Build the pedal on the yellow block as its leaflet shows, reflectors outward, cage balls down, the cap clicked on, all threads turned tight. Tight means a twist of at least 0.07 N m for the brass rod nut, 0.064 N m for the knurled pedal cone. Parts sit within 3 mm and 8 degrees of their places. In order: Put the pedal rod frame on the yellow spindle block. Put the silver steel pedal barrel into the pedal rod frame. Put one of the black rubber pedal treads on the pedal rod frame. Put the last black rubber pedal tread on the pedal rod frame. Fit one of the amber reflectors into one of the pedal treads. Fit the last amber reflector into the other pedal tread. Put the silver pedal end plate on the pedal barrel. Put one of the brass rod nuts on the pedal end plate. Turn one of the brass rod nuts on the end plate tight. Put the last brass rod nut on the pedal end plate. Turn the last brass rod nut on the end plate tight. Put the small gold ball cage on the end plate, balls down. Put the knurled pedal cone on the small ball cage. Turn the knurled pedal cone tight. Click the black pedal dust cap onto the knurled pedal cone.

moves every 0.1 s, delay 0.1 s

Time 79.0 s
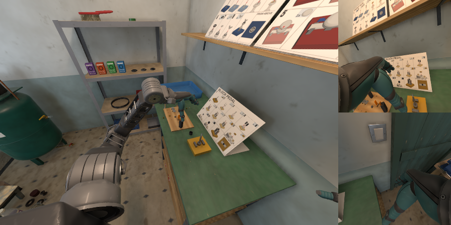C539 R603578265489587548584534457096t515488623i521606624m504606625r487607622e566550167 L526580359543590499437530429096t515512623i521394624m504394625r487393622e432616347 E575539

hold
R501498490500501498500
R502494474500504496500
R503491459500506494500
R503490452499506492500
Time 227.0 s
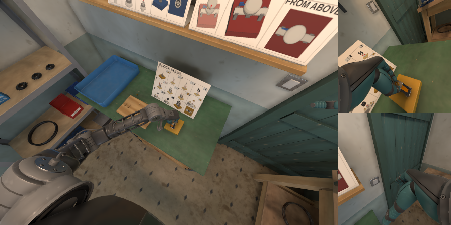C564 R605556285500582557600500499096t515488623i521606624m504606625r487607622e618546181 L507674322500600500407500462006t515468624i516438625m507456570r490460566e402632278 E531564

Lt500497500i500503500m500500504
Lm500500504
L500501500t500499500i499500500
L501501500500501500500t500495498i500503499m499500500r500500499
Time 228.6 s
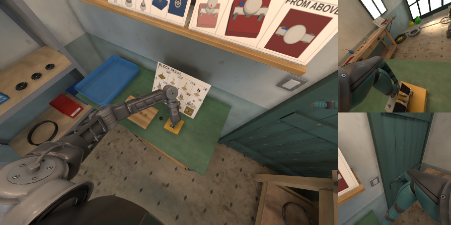C564 R605555285501582557600500499096t515488623i521606624m504606625r487607622e618546181 L507674321500600500474500597000t516464624i516442624m506456565r490458557e427619304 E531564

Lt498496499i500502499
Lt499497500i500501500r500499500
Lt499498500i500501500
L501500500500499500500t501500500i500501500m500501500r500501500
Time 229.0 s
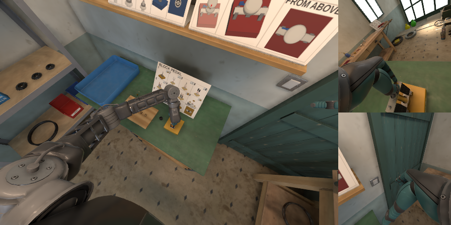C564 R605555285501582557600500499096t515488623i521606624m504606625r487607622e618546181 L507674321500600499475500597002t515465624i516441625m506455563r490457556e428618304 E531564

L501500500500485500500t501501499i500500499r500501500
L500500500501463499500
L499501500501448499500i500499500
L499500500500444499500t500499500
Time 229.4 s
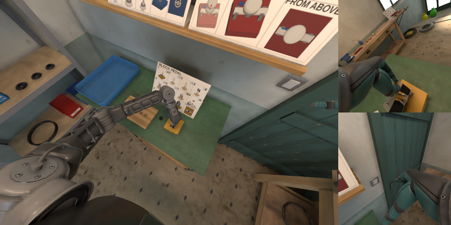C564 R605555285500582557600500499096t515488623i521606624m504606625r487607622e618546181 L507674321500600501434499575003t516466624i516440624m506456563r490458556e416622299 E531564

L500499500500444499500
L500500500500446499500i500501500e466510472
L500500500500448499500
L501500500500449500500e487516468
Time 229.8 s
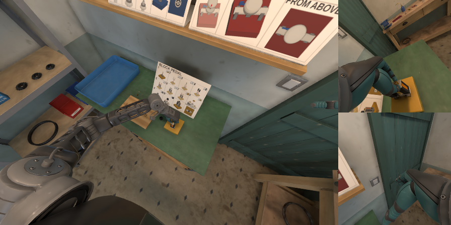C564 R605555285500582557600500499096t515488623i521606624m504606625r487607622e618546181 L507674322499600500401499513003t516466624i516440625m506456563r490458556e404624291 E531564

L500499501500455500500i500502500
L501499500500474499500i500502499
hold
L499500501501499500500i500502499
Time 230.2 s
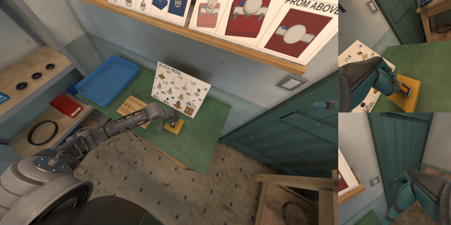C564 R605556285500582557600500499096t515488623i521606624m504606625r487607622e618546181 L507674322500600499407500462003t516466624i516441624m506456563r490458556e401631280 E531564

hold
L500500500
Lt499500500i499497501m500500511r500502510
Lt499496499i500501500m500500510r500502509
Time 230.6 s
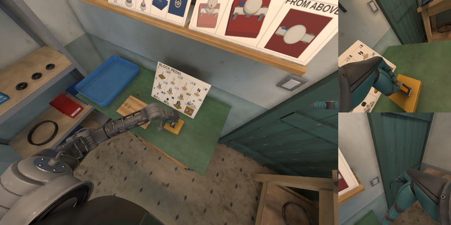C564 R605556285501582557600500499096t515488623i521606624m504606625r487607622e618546181 L507674322500600500407500462003t516466624i516441624m506456564r490458557e401631279 E531564

L500501500t500493498i501504499m500500505r500500504
L500501500500501500500t500492498i501506498m500500497r500500497
L500500500500503500500t500495499i500503499m500500497r500500497
L500500500500520500500t500494499i500504499m500500497r500500497
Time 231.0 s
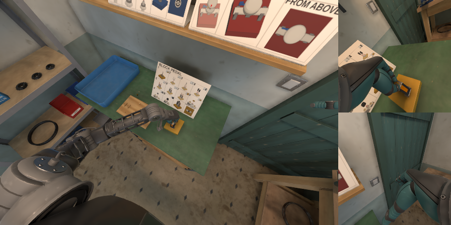C564 R605556285501582557600500499096t515488623i521606624m504606625r487607622e618546181 L507674322500600500407500464000t516464624i516441624m507456569r490460562e401631280 E531564

L500500499500540500500t500494498m500500497r500500497
L500499502501550500500t500494498i501505499m500500497e510482532
L500500501500552499500t500493498i501506498m500500497r500499497
L501500500499553499500t499493498i501507498m500500497
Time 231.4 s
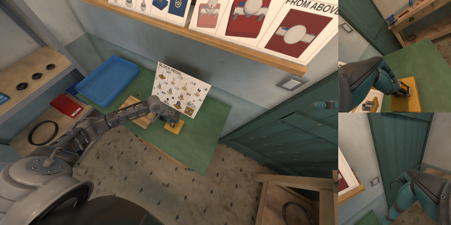C564 R605556285501582557600500499096t515488623i521606624m504606625r487607622e618546182 L507674321500600501405500531000t517462623i516442624m507456566r490460558e405624292 E531564

L501499501500556500500
L502499500500557501500t499492498i501507498m500499498r500499499
L502500500499557501500t499492497
L501500500499543501500i501508497r500499499
